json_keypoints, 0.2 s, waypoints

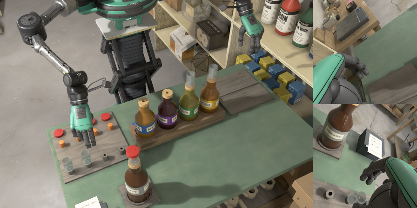R 615 -385 158, -2 -1 -100, 97 -24 -1, 44, tips 15 17 124, 24 76 125, 7 76 125, -10 40 66, -21 39 59. L 521 341 258, 0 -1 -100, -100 -7 0, 53, tips 15 -13 124, 24 -80 126, 7 -81 125, -10 -40 66, -22 -40 59. Base. Camera 1367 -437 1043, -65 27 -71, 41 91 -3
{"right": {"points": [616.9, -383.4, 278.2, 584.0, -377.1, 158.6, 646.0, -392.0, 157.8], "thumb": [15.2, 17.3, 124.3], "index": [24.0, 76.0, 125.3], "middle": [6.7, 76.1, 125.3], "ring": [-9.8, 39.9, 65.9], "little": [-21.1, 39.2, 59.2]}, "left": {"points": [520.6, 342.4, 378.0, 484.5, 338.8, 257.9, 557.1, 343.8, 258.0], "thumb": [15.3, -12.7, 124.5], "index": [23.6, -80.4, 125.6], "middle": [6.6, -80.6, 125.4], "ring": [-9.7, -40.2, 66.1], "little": [-21.8, -39.6, 59.2]}, "base": [0.0, 0.0, 0.000]}

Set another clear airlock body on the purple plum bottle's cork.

{"right": {"points": [618.0, -413.9, 257.8, 586.2, -406.8, 137.9, 647.8, -424.0, 137.6], "thumb": [15.3, 17.2, 124.3], "index": [23.9, 76.0, 125.3], "ring": [-9.8, 39.8, 65.8], "little": [-21.2, 39.3, 58.7]}, "left": {"points": [520.8, 342.6, 376.9, 484.6, 339.0, 256.9, 557.2, 344.0, 256.9], "thumb": [15.2, -12.8, 124.5], "index": [23.5, -80.7, 125.6], "middle": [6.7, -80.8, 125.5], "ring": [-9.8, -39.9, 65.6], "little": [-21.7, -39.6, 59.2]}}
